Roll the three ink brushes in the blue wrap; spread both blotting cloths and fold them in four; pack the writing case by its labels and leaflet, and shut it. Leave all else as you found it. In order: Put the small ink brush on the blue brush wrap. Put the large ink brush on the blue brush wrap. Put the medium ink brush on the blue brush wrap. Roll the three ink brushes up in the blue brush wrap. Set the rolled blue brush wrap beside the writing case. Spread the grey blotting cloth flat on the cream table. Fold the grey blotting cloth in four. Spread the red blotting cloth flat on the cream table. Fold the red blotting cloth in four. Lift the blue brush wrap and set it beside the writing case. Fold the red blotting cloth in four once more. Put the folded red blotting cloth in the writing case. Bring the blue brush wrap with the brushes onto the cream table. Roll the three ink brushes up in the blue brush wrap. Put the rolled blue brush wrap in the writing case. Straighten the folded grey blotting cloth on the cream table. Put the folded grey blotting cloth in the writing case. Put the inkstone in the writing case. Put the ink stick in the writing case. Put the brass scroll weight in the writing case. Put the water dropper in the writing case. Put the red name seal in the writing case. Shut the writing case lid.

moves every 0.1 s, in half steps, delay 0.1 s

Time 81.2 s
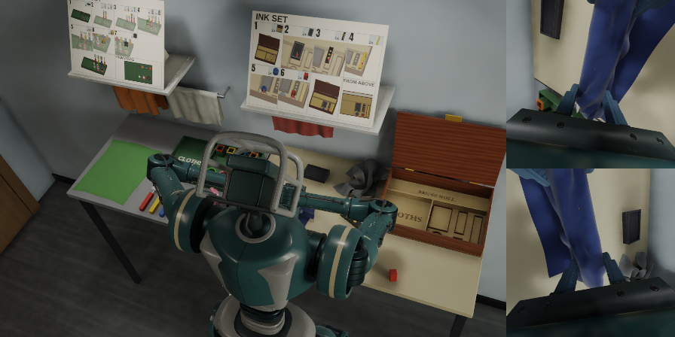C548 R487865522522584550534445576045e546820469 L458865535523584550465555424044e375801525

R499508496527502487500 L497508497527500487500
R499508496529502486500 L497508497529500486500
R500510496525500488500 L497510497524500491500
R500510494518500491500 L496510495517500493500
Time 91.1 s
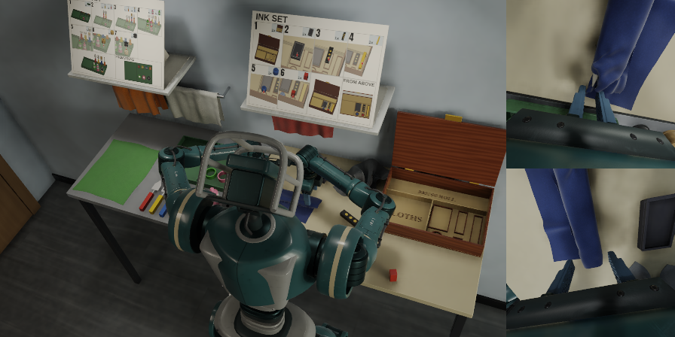C548 R496868531500600500541500591062e544816473 L450878556500600499459499409020e385799529

hold
L500500500500500500497
hold
L500500500500500500497
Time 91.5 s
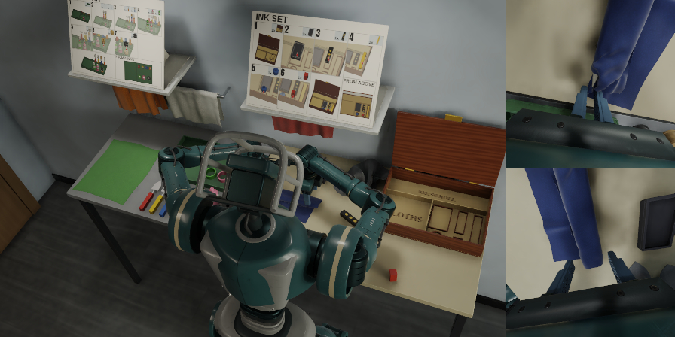C548 R496868531500600500541500591062e544816473 L450878556500600499459499409014e385799529

hold
L500500500500500500497
hold
L500500500500500500497
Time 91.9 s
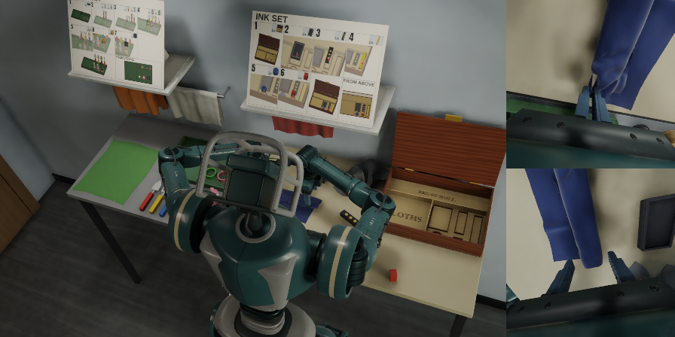C548 R496868531500600500541500591062e544816473 L450878556500600499459499409007e385799529

hold
hold
hold
hold
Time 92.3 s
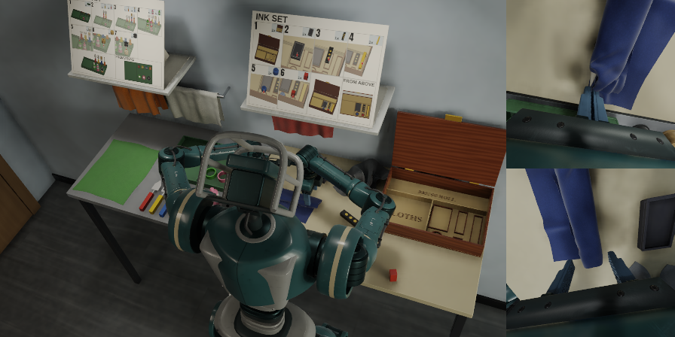C548 R496868531500600500541500591062e544816473 L450878556500600499459499409002e385799529

L497500503
L497498508
L496496512
L494494513
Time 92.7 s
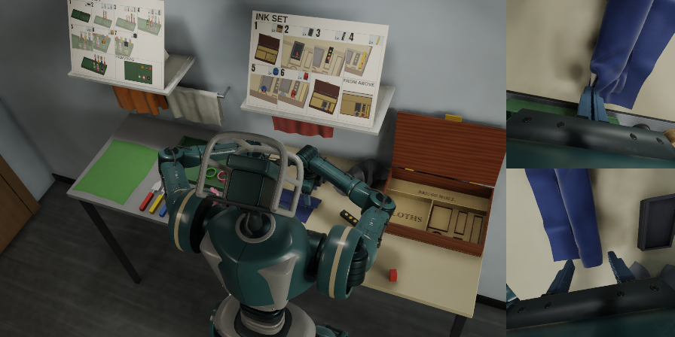C548 R496868531500600500541500591062e544816473 L450878557500600499459499409002e384799529

L494492513
L494492513
L495494515
L494496513
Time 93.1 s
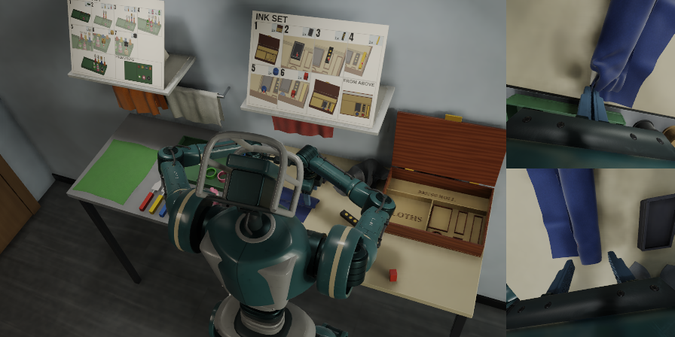C548 R496868531500600500541500591062e544816473 L449876560500600499459499409002e384798530

L495496510
L497496508
hold
hold
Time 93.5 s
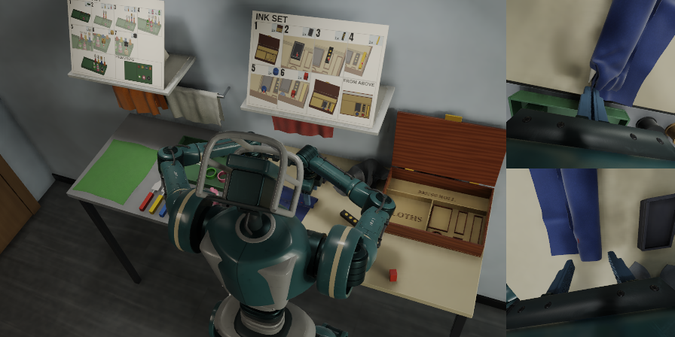C548 R496868531500600500541500591062e544816473 L448876562500600499459499409002e384798530

hold
hold
hold
hold
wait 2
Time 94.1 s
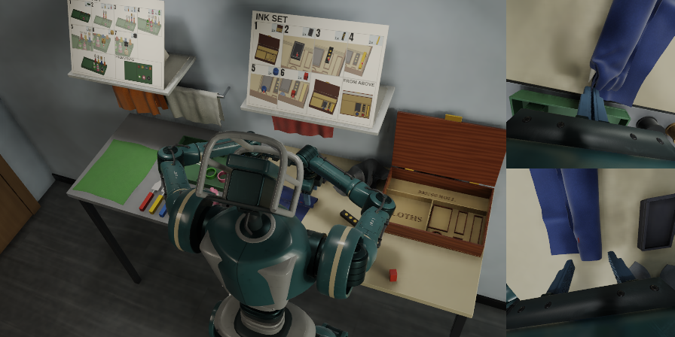C548 R496868531500600500541500591062e544816473 L448876562500600499459499409002e384798530

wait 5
R491500506498500501496 L499502498
R480502510 L499502496
R469502514496500501496 L497504493
R465504516496500501500 L497506493
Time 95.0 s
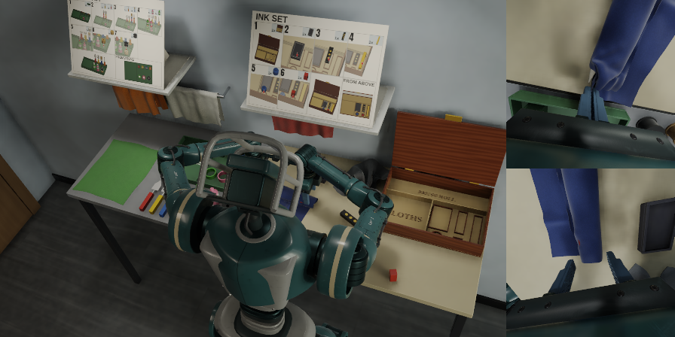C548 R493868532500600499541501591055e540816475 L448876561500600499459499409002e384798529

R462502519496500501496 L497506493
R462502519496500501500 L496506491
R462502517497500503496 L496506491
R465502516497500503500 L497506493
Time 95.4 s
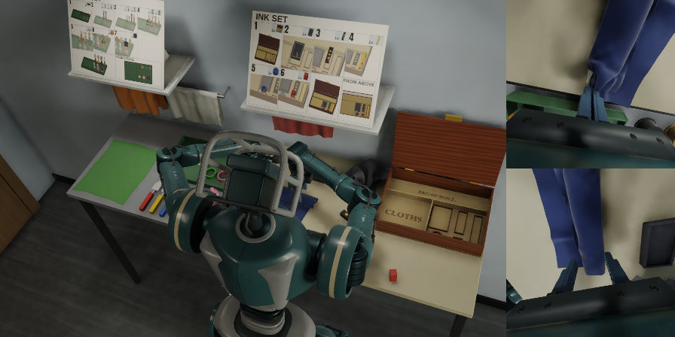C548 R485869536499600495541505591047e531814478 L447877560500600499459499409002e383798529

R474502515496500501496 L500504494
R480502510
R489502504500500500496 L499502498
hold
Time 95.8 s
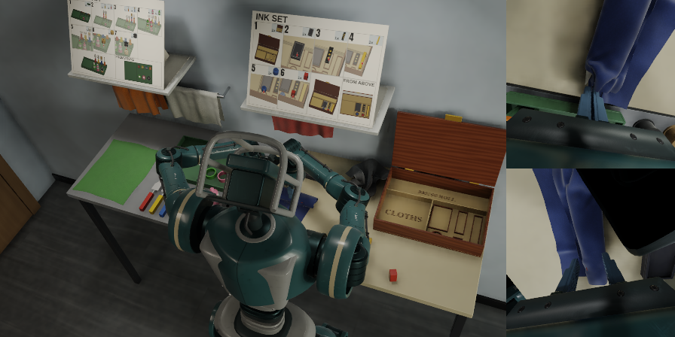C548 R480869538498600493541507591039e525813480 L447878559500600499459499409002e382799529

R500500500500502500496
hold
R500500500500500500496
hold
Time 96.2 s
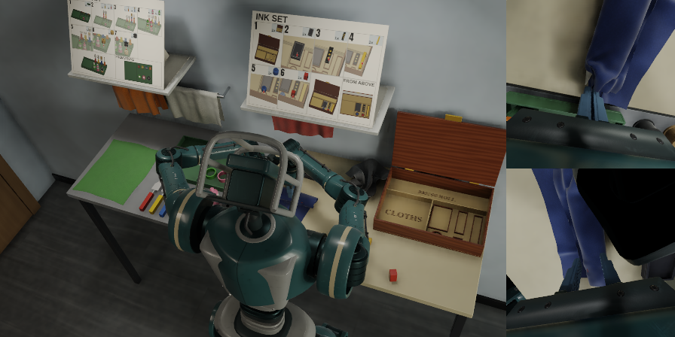C548 R480869538497600494542507591031e525813480 L447878558500600499459499409002e382799529

R503504501
R503510501500502500500
R501514504500504500500
R501516504502506499500e498502501
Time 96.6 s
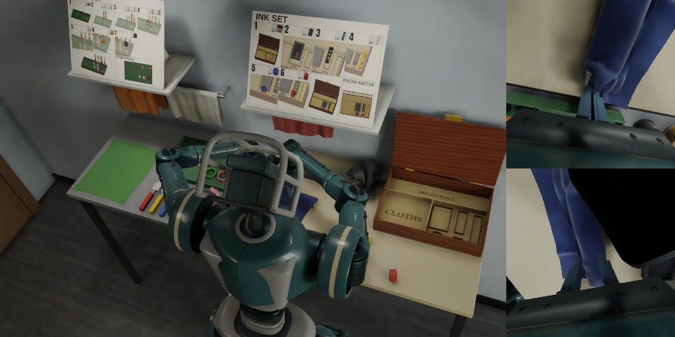C548 R480870538497600494542507590030e525814480 L447878558500600499459499409002e382799529

R501516504502504499497
R501516504502504499500
R501514502
R501510502502504499500
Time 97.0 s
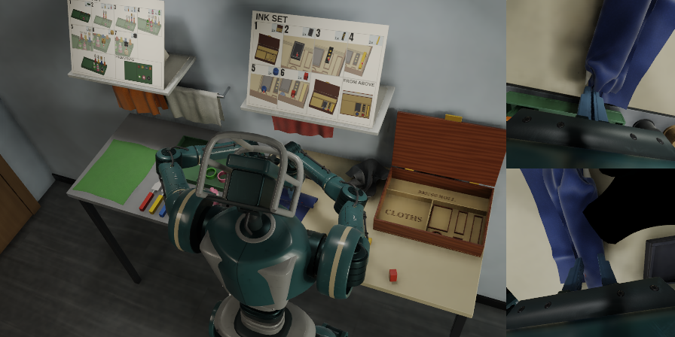C548 R480874539498600495545506589027e524814480 L447878558500600499459499409002e382799529

hold
hold
R501502502500500500495 L500500500
hold
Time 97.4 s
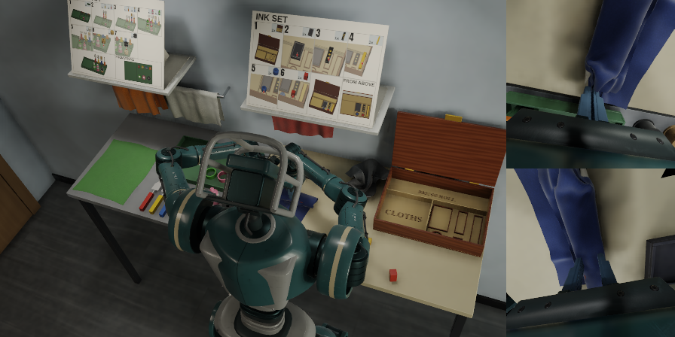C548 R481874539498600496546505589027e524814480 L447878558500600499459499409002e382799529

R501502502500500500495
R501502502
R501502504500500500495
hold
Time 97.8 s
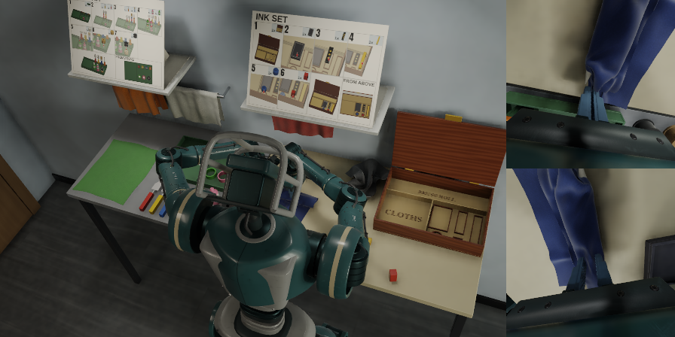C548 R481874540498600496546505589015e524814480 L447878558500600499459499409002e382799529

R501502504500500500495
hold
R501504504500500500497
hold
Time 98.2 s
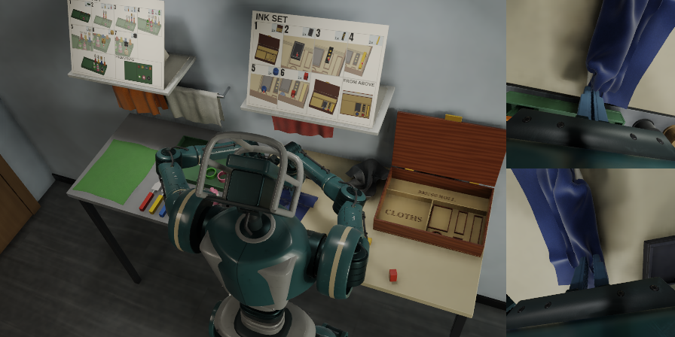C548 R481874540498600496546505589009e523814480 L447878558500600499459499409002e382799529

R501504502500500500497
hold
hold
hold
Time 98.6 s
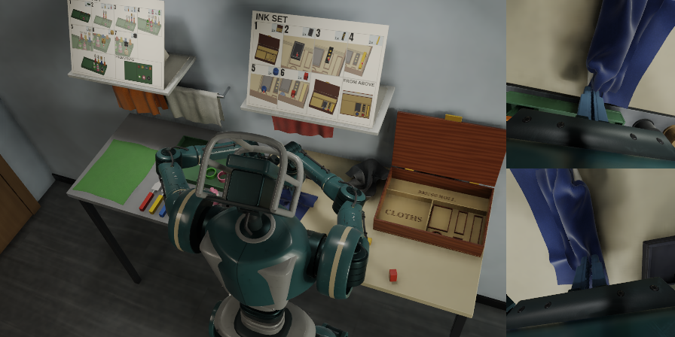C548 R481874541498600496546505589007e523814480 L447878558500600499459499409002e382799529

hold
R503498503
R505492507
R506486509
R504482509
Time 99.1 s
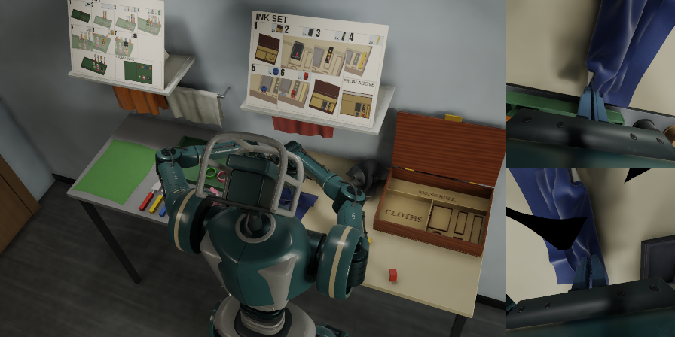C548 R482873542498600495546505589007e523813481 L447878558500600499459499409002e382799529

R504484511
R505490513
R507496517
R510502520
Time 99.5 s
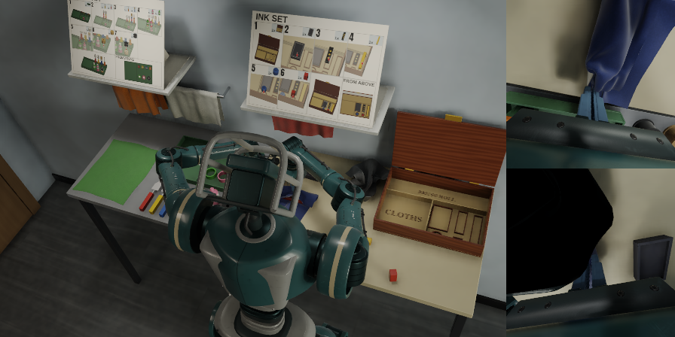C548 R483870544498600495546505589007e522811482 L447878558500600499459499409002e382799529

R511508522
R511510522
R508510520
R507508517
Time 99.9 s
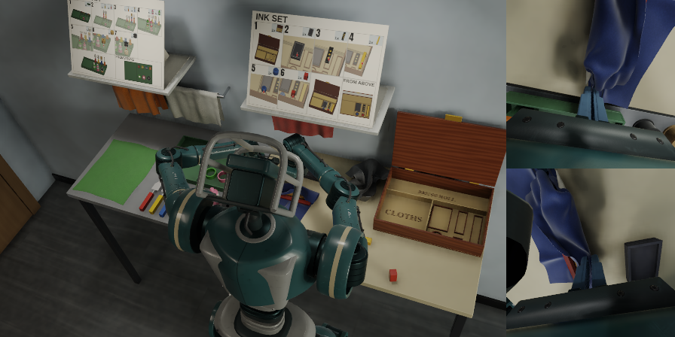C548 R485872548498600495546505589007e517808483 L447878558500600499459499409002e382799529

hold
hold
hold
hold
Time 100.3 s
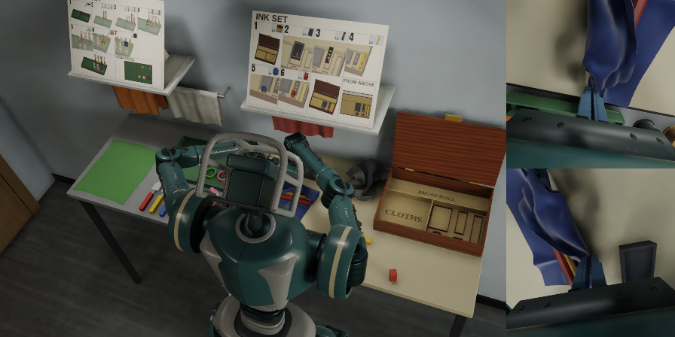C548 R485872550498600496546505589007e515808483 L447878558500600499459499409002e382799529

hold
hold
hold
R503496507507500497500
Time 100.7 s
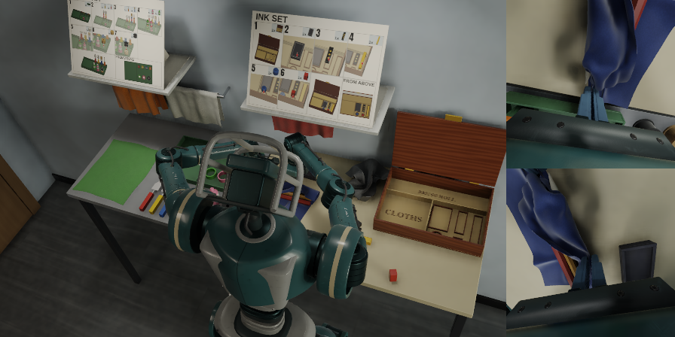C548 R486872550498600496546505589007e515808483 L447878558500600499459499409002e382799529

R506494515514500492500
R508492520522500489500
R504490522523500489500
R507490523524500491500
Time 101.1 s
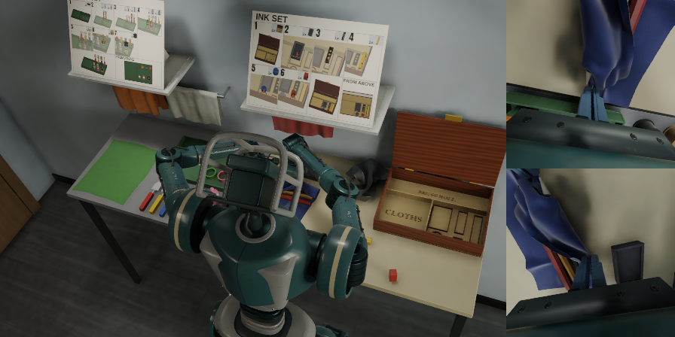C548 R487871554504599509546490588007e520809483 L447878558500600499459499409002e382799529

R506494521522500491500
R506504521516500492500
R504510520512500493500
R505512517509500496500
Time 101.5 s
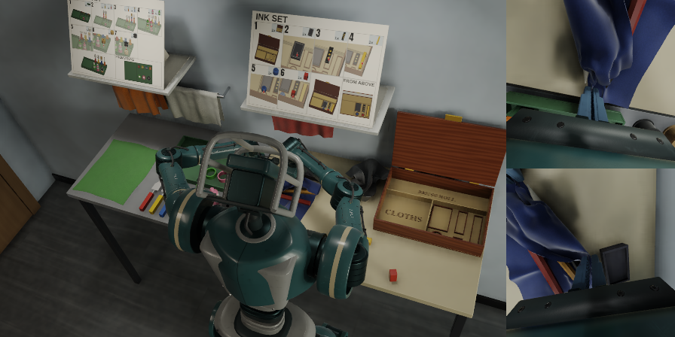C548 R488871558510597522545476586006e521810482 L447878558500600499459499409002e382799529

R505514513507500497500
R503510507
R499504503502500499500
hold
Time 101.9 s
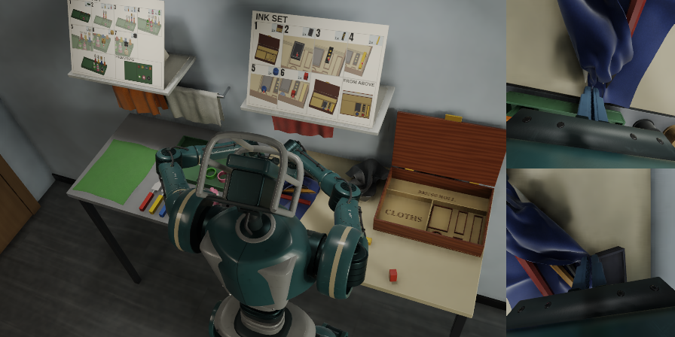C548 R488873560512596525544473585006e520811482 L447878558500600499459499409002e382799529

hold
hold
hold
hold
hold
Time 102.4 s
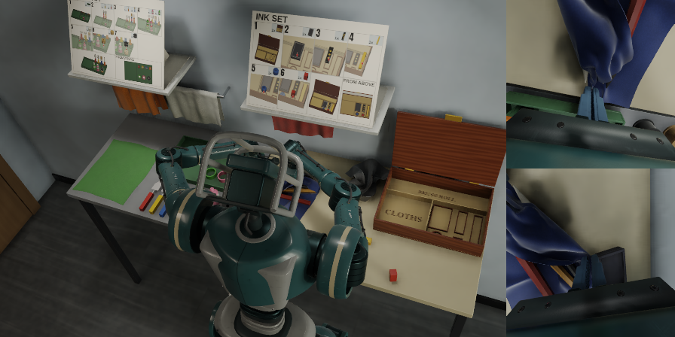C548 R488873560511596525544472585006e520811482 L447878558500600499459499409002e382799529

hold
hold
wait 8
R500500500500500500516
hold
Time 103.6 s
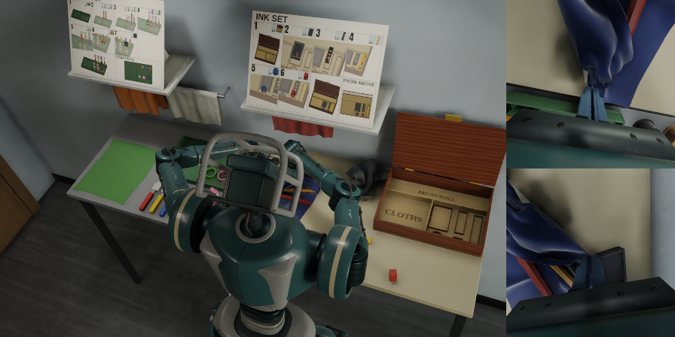C548 R488873560511596525544472585012e520811482 L447878558500600499459499409002e382799529

hold
hold
hold
hold
R500486500e508488503
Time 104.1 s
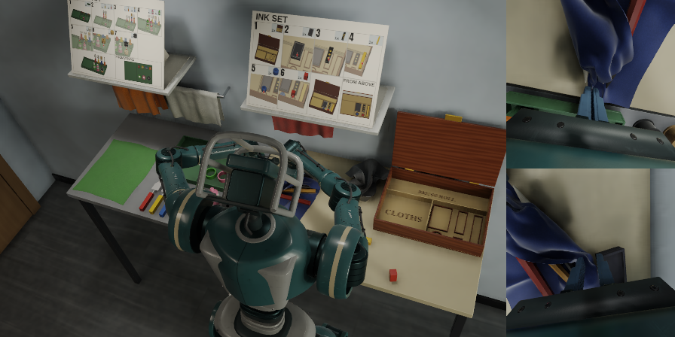C548 R488873560511596525544472585022e520811482 L447878558500600499459499409002e382799529

R499470498498498501500
R499464496
R498470494496496501505
R496482491494494500500
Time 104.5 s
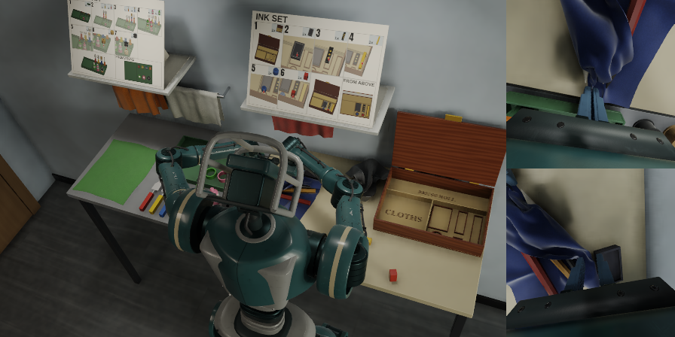C548 R488868559511596524543473586022e523807483 L447878558500600499459499409002e382799529

R494492485494492500511
R489500478492488501500
R487502473489484500506
R486500471487482501500
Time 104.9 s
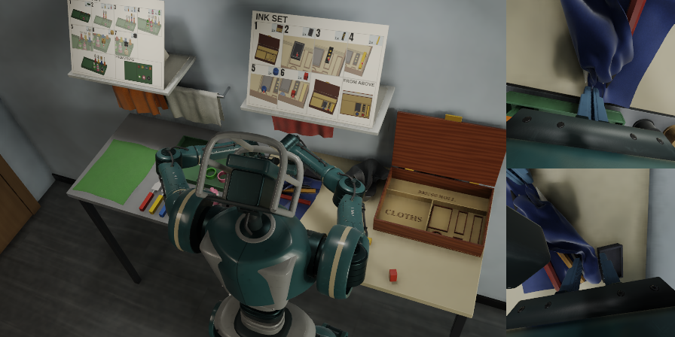C548 R487866556509598520537478590037e524808483 L447878558500600499459499409002e382799529

R486500469490482502500
R490500474492484501503
R493500481494488500500
R494500491
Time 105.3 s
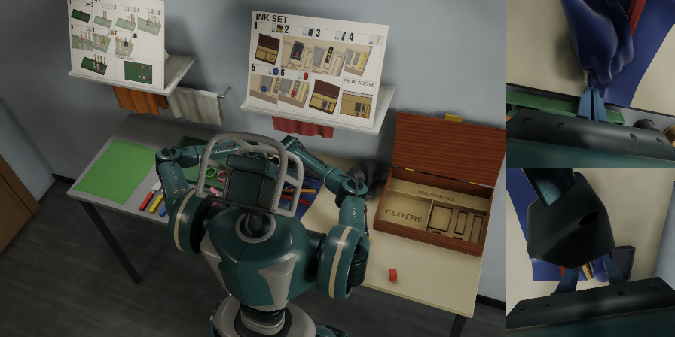C548 R484866550506599514526485595043e526808482 L447878558500600499459499409002e382799529

R497500497498498501500
hold
hold
R501508497496500501500
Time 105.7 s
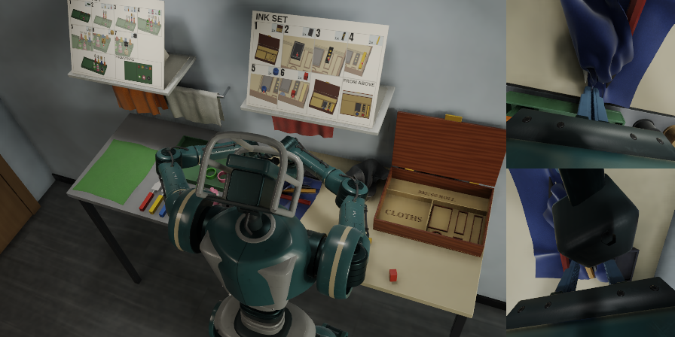C548 R484866549506599513524486596043e526808482 L447878558500600499459499409002e382799529

R502516493494498502500
R500522489493498503500
R501526487493498503500
R499526487493496503500
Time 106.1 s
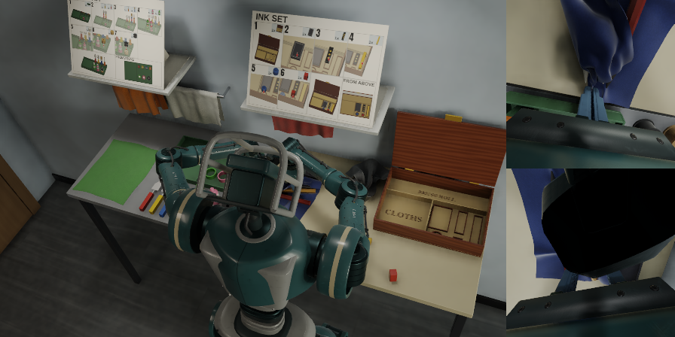C548 R484870548504600508523491597043e525810481 L447878558500600499459499409002e382799529

R499524487493496503500
R498520490493498503500
R500516496
R501508504498500501500
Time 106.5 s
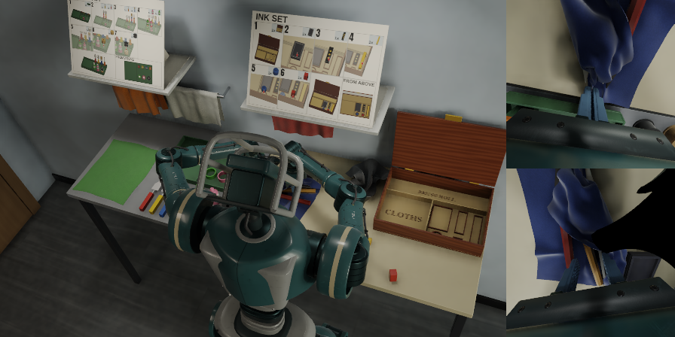C548 R484874546502600503522496598043e524812481 L447878558500600499459499409002e382799529

R504502511
R502500516
R502502516
R503504512
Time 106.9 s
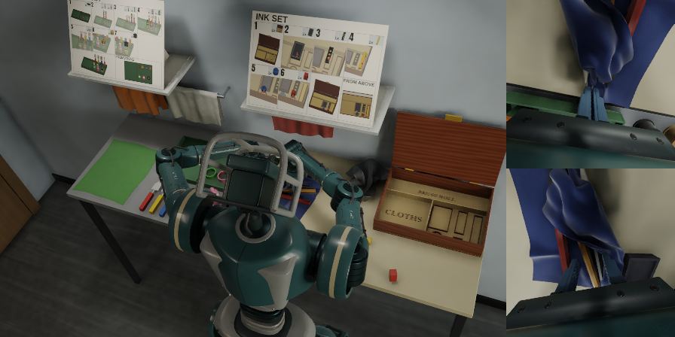C548 R484875548502600503522497598043e521811482 L447878558500600499459499409002e382799529

R502506506
R501508502
R501510502
R501510502
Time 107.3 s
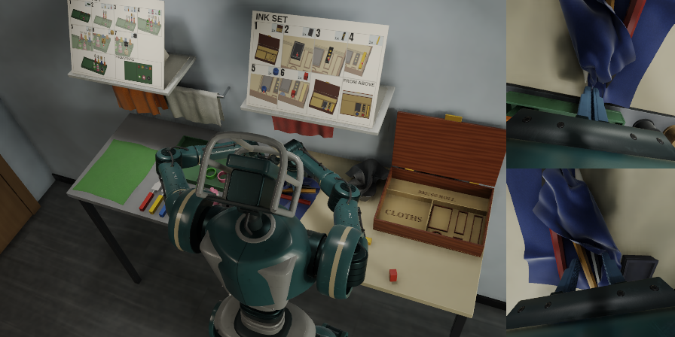C548 R485876549502600503522497598043e519811482 L447878558500600499459499409002e382799529

R500508500
hold
R500502500
hold
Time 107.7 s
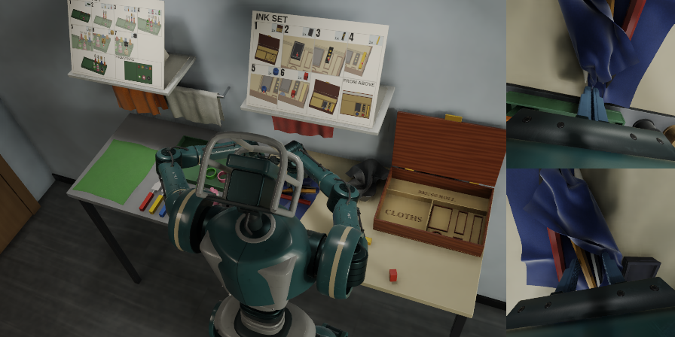C548 R485877549502600503522496598043e519811482 L447878558500600499459499409002e382799529

hold
hold
R500500500500500500494
hold
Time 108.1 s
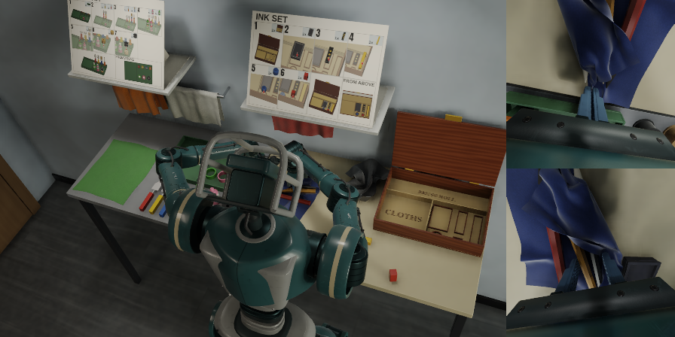C548 R485878549502600503522496598040e519812482 L447878558500600499459499409002e382799529

hold
R500500500500500500494
hold
R500500500500500500494
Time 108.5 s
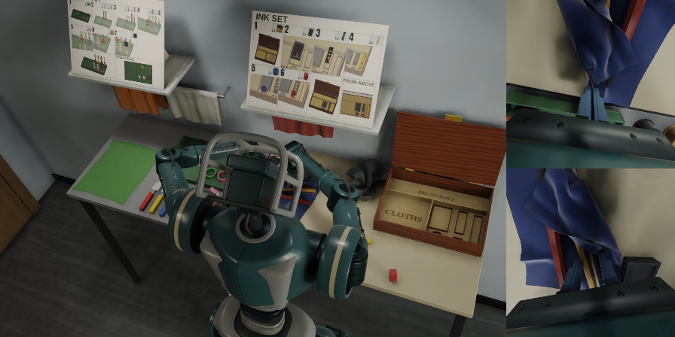C548 R485878549502600503522496598031e519812482 L447878558500600499459499409002e382799529

hold
R500500500500500500494
hold
R500500500500500500494
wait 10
R504500499
R508498499
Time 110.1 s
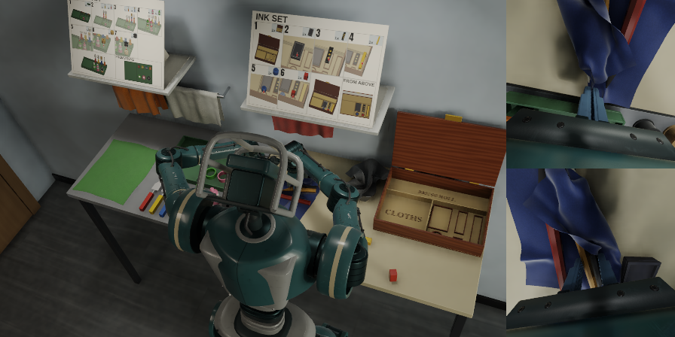C548 R485878549502600503522496598028e519812482 L447878558500600499459499409002e382799529

R512498497
R512498497
R512498497
R512498497
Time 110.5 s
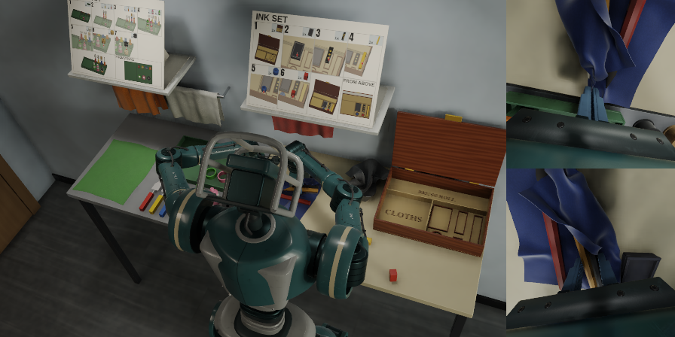C548 R487877549502600503522496598028e522812481 L447878558500600499459499409002e382799529

R512498497
R508500499
R504500499
hold
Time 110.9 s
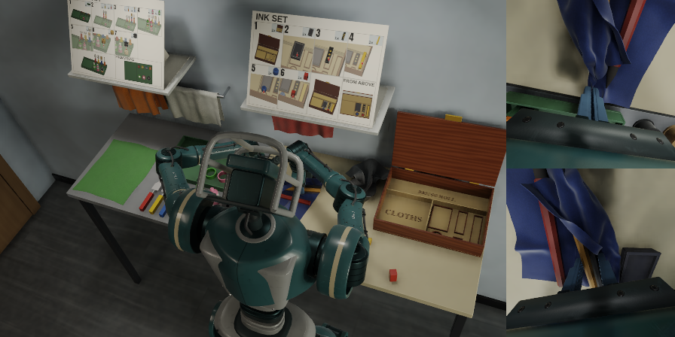C548 R489877548502600503522497598028e524812481 L447878558500600499459499409002e382799529

hold
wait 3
R504498499
R507494495
R512492491
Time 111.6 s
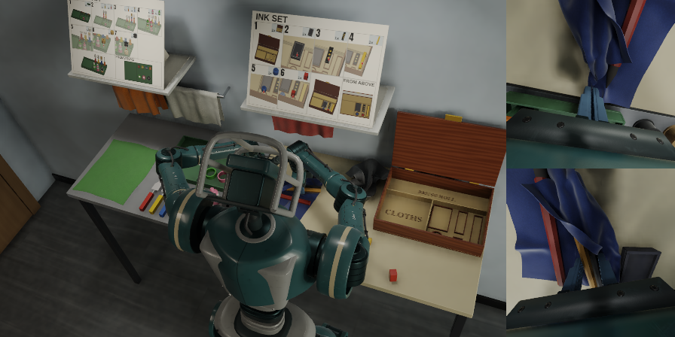C548 R490876547502600503522496598028e525812481 L447878558500600499459499409002e382799529

R513492490500502500500
R513492490
R512494491e523494498
R510494492e518494497
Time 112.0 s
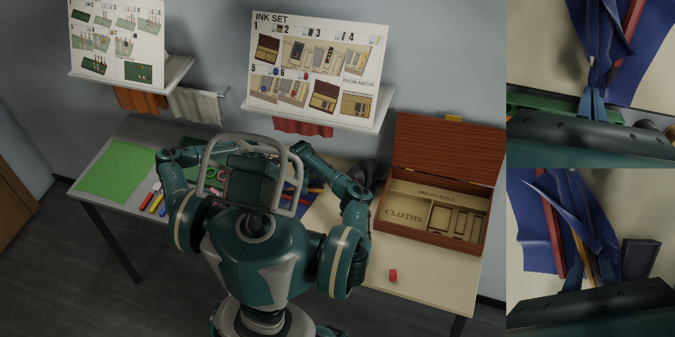C548 R492875546502600503522496597028e530812480 L447878558500600499459499409002e382799529

R509496494
hold
R502500499500502500500
hold
